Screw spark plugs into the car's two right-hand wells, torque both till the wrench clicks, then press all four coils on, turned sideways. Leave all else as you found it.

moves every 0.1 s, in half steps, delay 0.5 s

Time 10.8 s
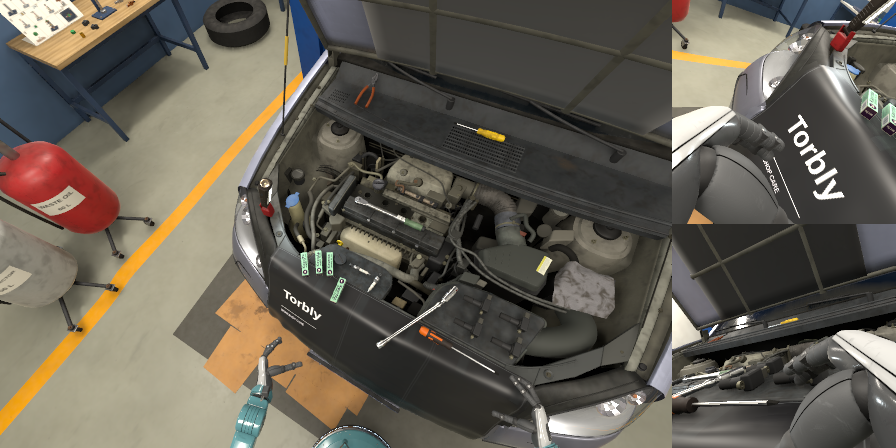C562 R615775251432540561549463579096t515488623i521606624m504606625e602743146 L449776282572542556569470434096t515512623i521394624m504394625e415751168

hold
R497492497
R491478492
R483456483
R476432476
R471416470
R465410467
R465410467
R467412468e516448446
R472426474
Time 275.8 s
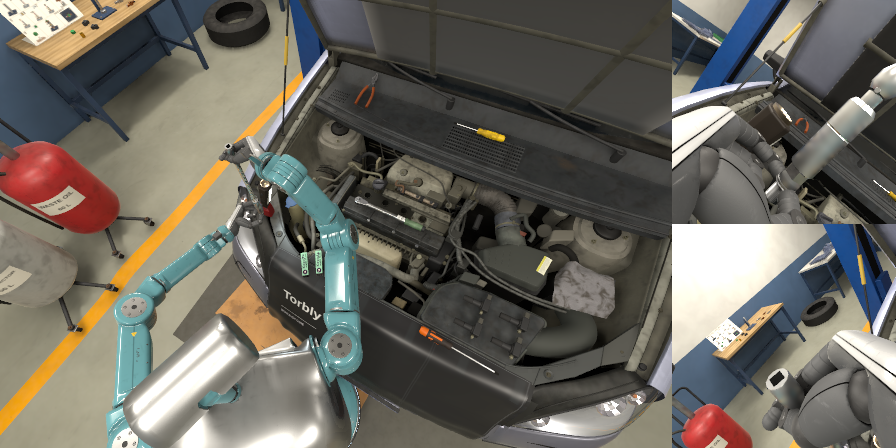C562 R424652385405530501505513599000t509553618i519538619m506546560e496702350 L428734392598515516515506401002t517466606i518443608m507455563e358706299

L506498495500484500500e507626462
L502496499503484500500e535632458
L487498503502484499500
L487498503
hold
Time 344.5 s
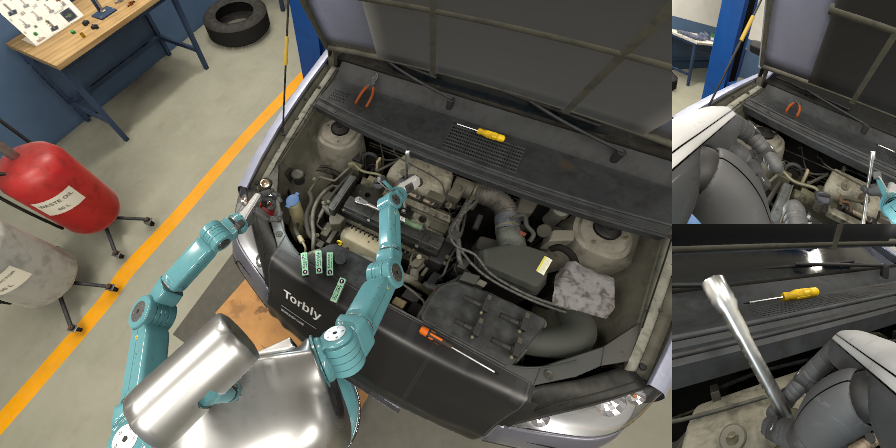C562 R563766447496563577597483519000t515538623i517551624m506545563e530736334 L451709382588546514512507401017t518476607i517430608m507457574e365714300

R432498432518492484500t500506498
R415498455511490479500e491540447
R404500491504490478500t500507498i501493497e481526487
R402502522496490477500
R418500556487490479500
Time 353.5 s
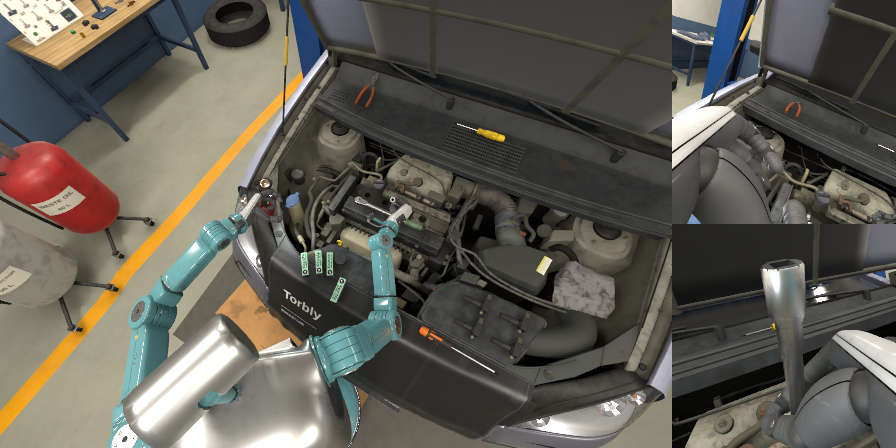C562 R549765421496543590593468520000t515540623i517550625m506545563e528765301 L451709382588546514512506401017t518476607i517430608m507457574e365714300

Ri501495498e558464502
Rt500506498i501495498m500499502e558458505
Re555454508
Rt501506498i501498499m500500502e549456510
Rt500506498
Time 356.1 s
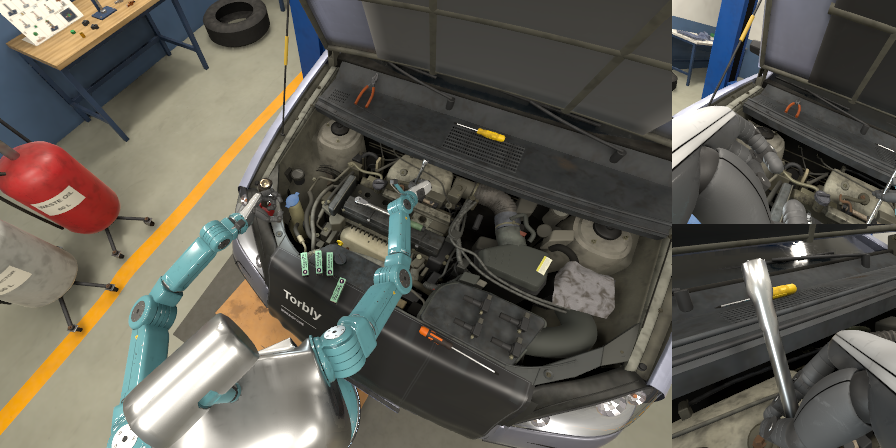C562 R572766441496558581598488513000t515537624i519547624m506544567e537738327 L451710382588546514512506401017t518476607i517430608m507457574e365714300

R404498494503490476500e478524493
R403500526495490476500
R419502560486490481500t502513497i500495498
R442502583478492487500t502514496i501492497
R475500593475496495500
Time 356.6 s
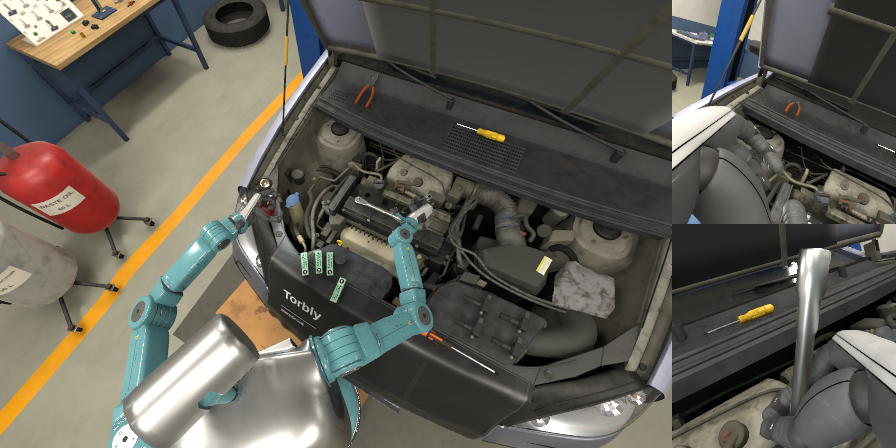C562 R567765420495542591597482513000t515537624i519546624m506545563e549750301 L451709381588546514512507401017t518476607i517430608m507457574e365714300

R508500597474502501500t502514496i502491496
R544498587478506508500
R569498570481510514500
R591498537489514518500t501505498i499496498m500500499
R599500507497516521500i499496498m500499501
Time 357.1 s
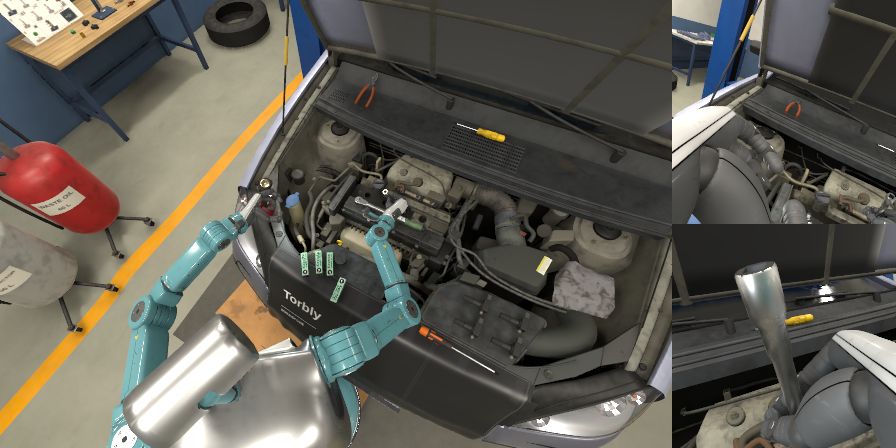C562 R545765428496549587591466523000t514538625i517547624m506545563e540752310 L451709382588546514512506401017t518476607i517430608m507457574e365714300

R597502471507516520500t501506498i500494498m500499503
R585502442516514518500t502510497i502490496e566520445
R558502423519508513500t501512497i502486495m500500501e581540410
R528502414521504506500m500500499e574544396
R496502413523498499500t500512496m500500498e554548392
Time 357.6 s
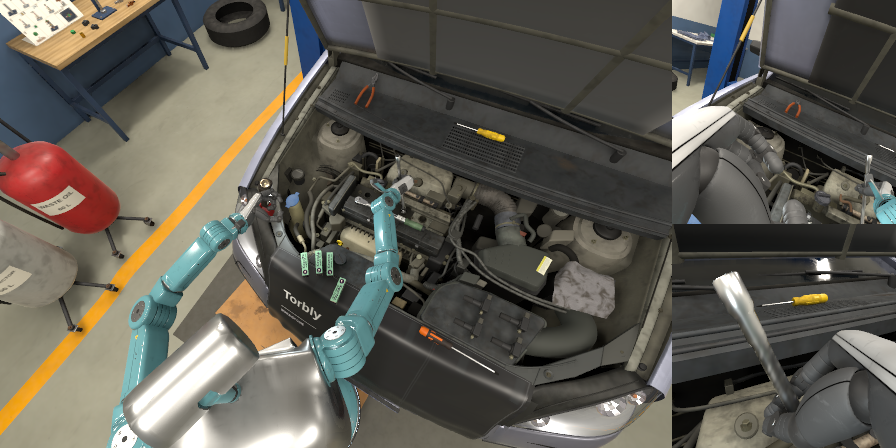C562 R557766448496564577595478522000t514540624i518550625m506545563e528738333 L451709382588546514513507401017t518476607i517430608m507457574e365714300

R466500413523494493500e533552392
R438500426519492486500t499513495i502489495e509552410
R417500448514492480500m500501500e489548438
R405498482506490476500e475534477
R403500516497488476500t503512496i502491496e468520515
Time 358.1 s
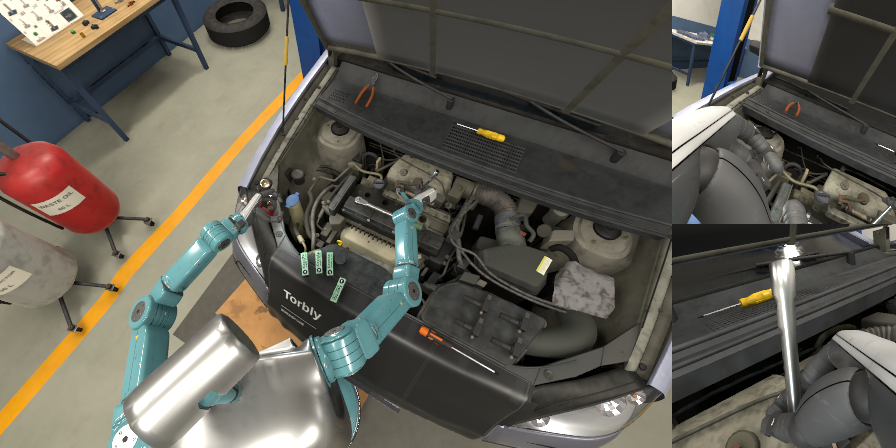C562 R575765433496553585599490511000t515539625i517549625m506544565e543743318 L451709382588546514512506401017t518476607i517430608m507457574e365714300

R414500551490490479500e465502552
R434502576481492485500
R466500591476496491500i502487495
R498500598473500500500
R532500589475504508500
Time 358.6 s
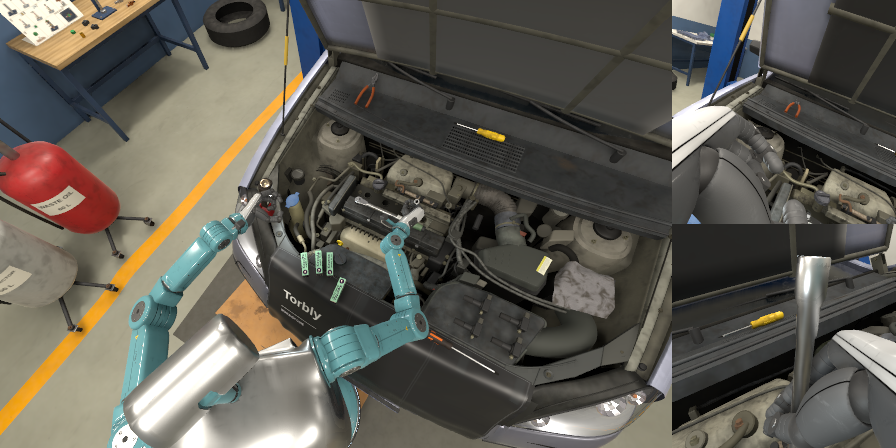C562 R558765418496541591596475516000t513540624i517549625m506545563e545754299 L451709382588546514512506401017t518476607i517430608m507457574e365714300

R563498575479510513500t501508498i499492497m500500499
R585498548486514517500t501505498i499495498m500499501
R597500516494516521500t500504498i499496498m500499503
R598502481504516520500m500499504
R590502451513514518500t501509497i501492497
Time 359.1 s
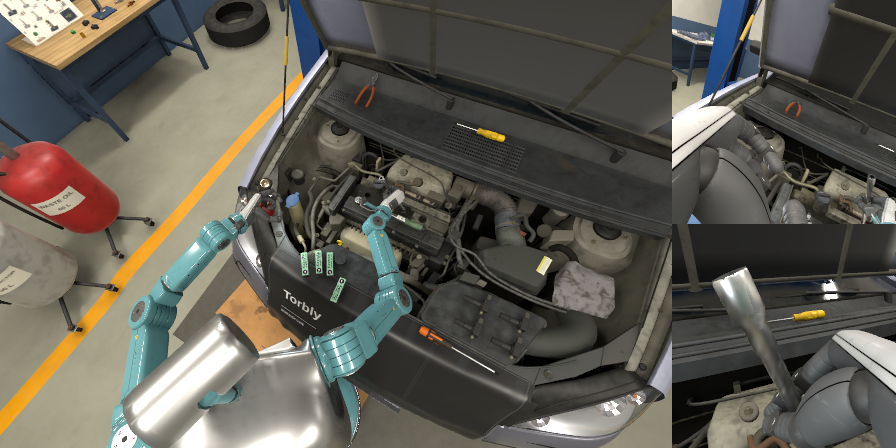C562 R545766437497556583591468526000t515540624i519549625m506546563e534750319 L451709382588546514512507401017t518476607i517430608m507457574e365714300

R567502428519510515500t501512496i501488495m501500500e576538420
R538500416522504507500m500500498
R506500413523500502500m500500497
R475500413524496495500i502488496
R447500421522494489500t502512497m500501499
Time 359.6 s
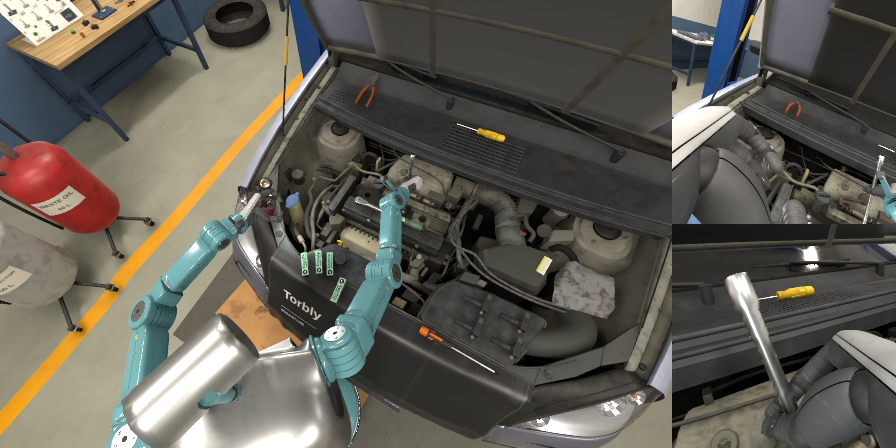C562 R565766446496563578597484517000t514539624i518550625m506544565e529737333 L451709382588546514512507401017t518476607i517430608m507457574e365714300

R423498442515492481500i502488495m500501499
R408498471507490478500e478538463
R402500506500488476500e473522502
R416502526496490480500i502491497e474510525
R453500520
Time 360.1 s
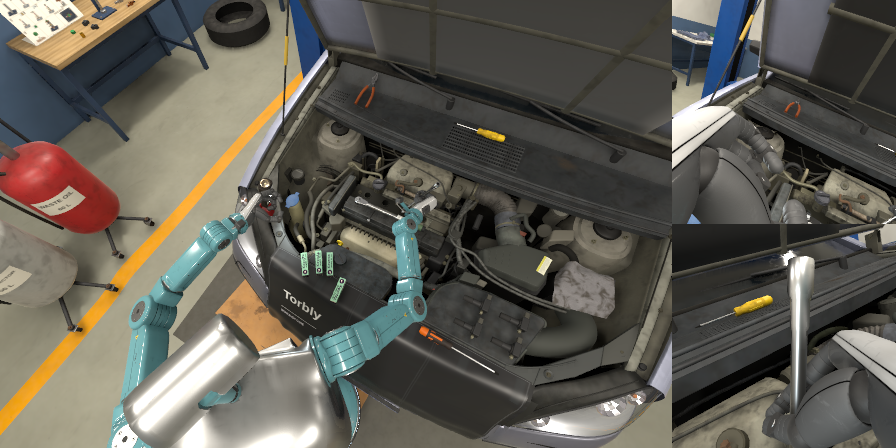C562 R572765426495547588598487512000t514540624i517549625m506544564e546749308 L451709382588546514512506401017t518476607i517430608m507457574e365714300

R487500506497498497500i502488495
hold
hold
hold
Rt502507498i501493498
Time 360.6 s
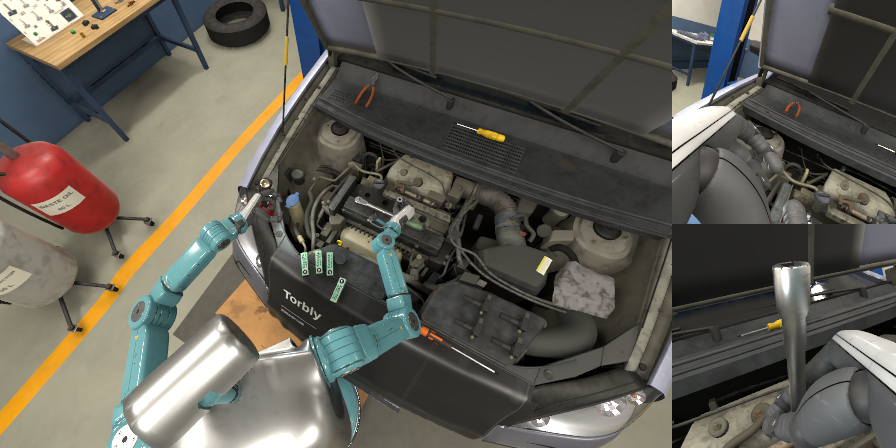C562 R550765420496543590593469519000t514540625i517550625m506545563e540757301 L451709382588546514512507401017t518476607i517430608m507457574e365714300

Rt502506498i502494498m500499501e514486504
Rm500499502e527474506
Rt501505498i501494498m500499502e524476506
Rm500500502
hold
Rt501505498i501495498
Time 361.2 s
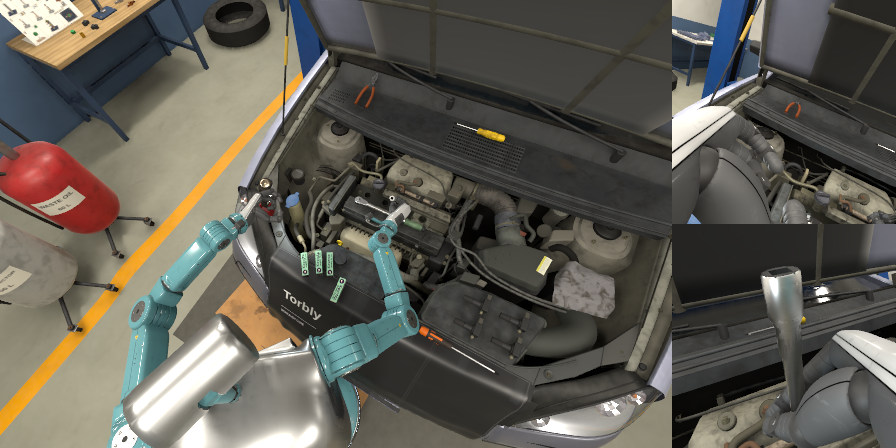C562 R549765421495544590593468520000t514540625i517550625m506545563e540757302 L451709382588546514512507401017t518476607i517430608m507457574e365714300

Rt501505498i501496498m500500501
Rt501504498i500499499
R495500512499500498500i501496498m500500501
R476500545489498494500
R468502579479496492500t501504498
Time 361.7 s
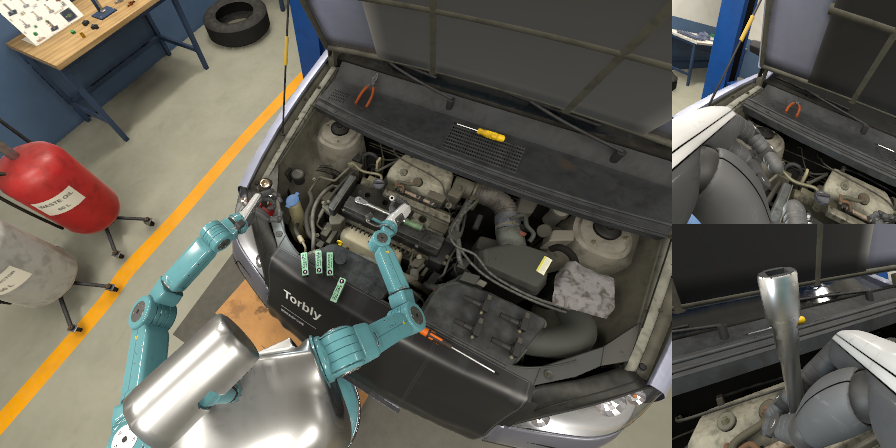C562 R549765421496544590593468520000t514539624i517550625m506544565e544753303 L451709382588546514512507401017t518476607i517430608m507457574e365714300

R486500597473498497500t501505498
R516500595474502504500i500495498
R551498580478508511500i500496498m500500499
R577498560485512516500t501504499i500497499m500499500
R594498529493516519500t500503499i500498499
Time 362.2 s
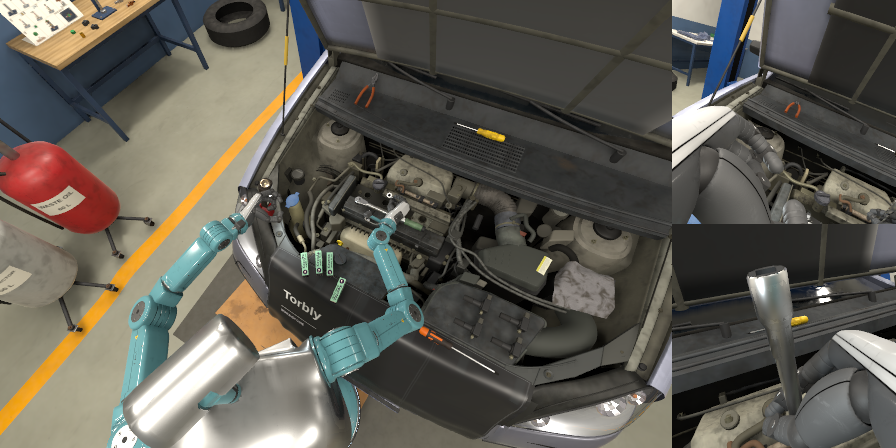C562 R547765425496547588592467522000t514539624i519550625m506545566e542753307 L451709381588546514512507401017t518476607i517430608m507457574e365714300

R600500495500516521500m500500502
R593502461509516519500t501504499i500496499m500500502e549496473
R577502436516512515500t501508498i501492497
R548502421519506510500t501511497i501489496m500500499
R520498413522502504500t501511497i501489496m500500497
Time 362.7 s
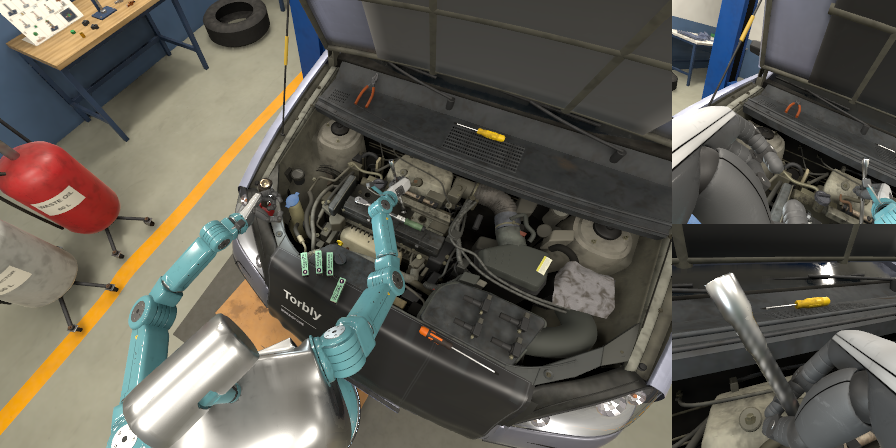C562 R553766447496563578594476524000t514539623i518550624m506544565e529741331 L451709382588546514513507401017t518476607i517430608m507457574e365714300

R485498413524498497500i501489496
R457498415523494490500t501511497m500501497
R432500435517492483500i500489495
R413500459511492479500e485542449
R403500495503490476500t502512496i499489495e476526491
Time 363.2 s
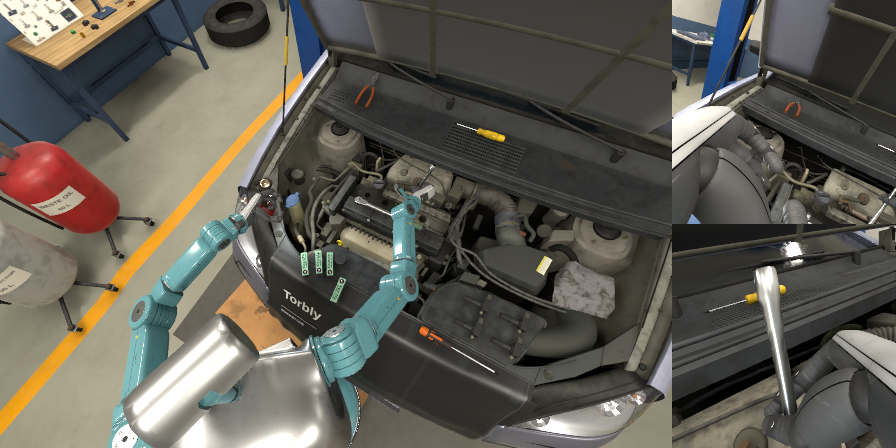C562 R574766437496555583599489512000t515540624i519550625m506544567e541741322 L451709382588546514512506401017t518476607i517430608m507457574e365714300

R403500526495488476500i499491497
R419500560486490481500
R441502581478494487500t502511497
R475500593475498495500i500487495
R508500597474500501500i501487495
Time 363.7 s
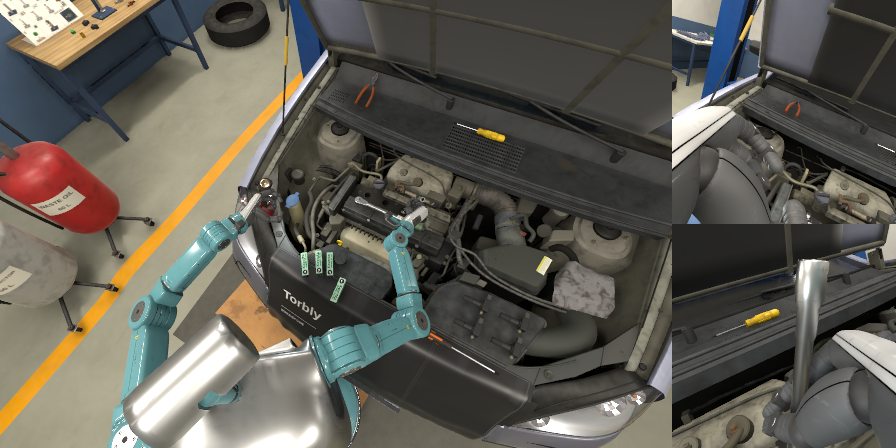C562 R562765418496541591596478515000t514540624i520549625m506545563e547753299 L451709381588546514512507401017t518476607i517430608m507457574e365714300

R544500587478506508500
R571500568481510514500t503510497i502491497m500500499
R588498537489514518500t503506498i501496498m500500501
R599498507497516521500t502507498i500495498m500499503
R597502471507516520500t503512496i501491496
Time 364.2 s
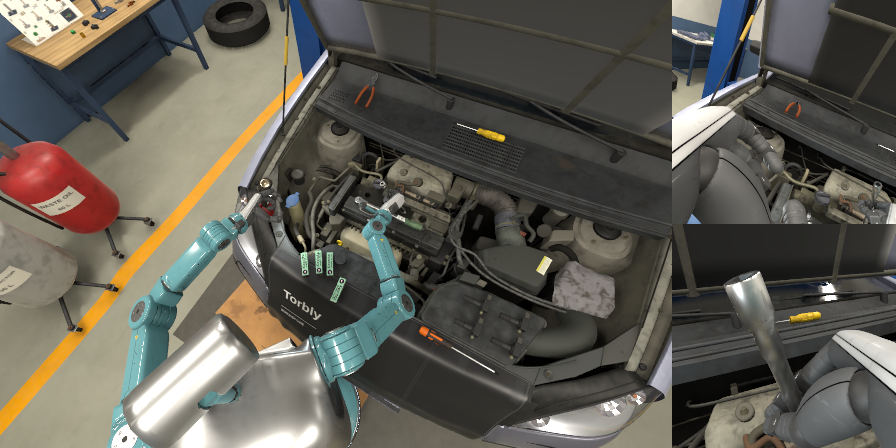C562 R544766433496553584591467525000t513540624i517549625m506545563e536752315 L451709382588546514512506401017t518476607i517430608m507457574e365714300

R586502443516514518500t502515495i501490496m500500501e566520445
R558502423519508513500m500501499
R528500414522502507500
R497500412523498499500m500500499
R468500411523496490500
